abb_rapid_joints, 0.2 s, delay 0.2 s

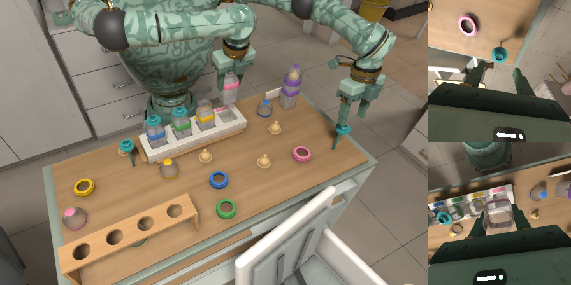R joints 118 2 -96 81 -98 108 -137, 445 53 182, -17 0 -99, 1 100 0, 50. L joints 107 25 -91 40 122 -103 47, 707 298 159, 17 -2 -98, 0 100 -2, 62. Torso joints 252. Base. Camera 1050 -308 725, -58 30 -76, 46 89 0
T_ROB_R: MoveAbsJ [117.8,1.7,-96.3,81.1,-98.2,108.3,-136.5], vmax, fine, tool0;
T_ROB_R: g_MoveTo 49.8;
T_ROB_L: MoveAbsJ [107.0,25.0,-90.6,39.7,122.3,-102.7,46.7], vmax, fine, tool0;
T_ROB_L: g_MoveTo 61.6;
Set_torso [252.1];
Set_base [0.0,0.0,0.0];

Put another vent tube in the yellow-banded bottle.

T_ROB_R: MoveAbsJ [112.2,1.8,-98.9,82.8,-100.8,102.7,-133.2], vmax, fine, tool0;
T_ROB_R: g_MoveTo 43.8;
T_ROB_L: MoveAbsJ [107.1,24.9,-90.5,39.6,122.2,-102.8,46.6], vmax, fine, tool0;
Set_base [0.1,0.1,0.0];
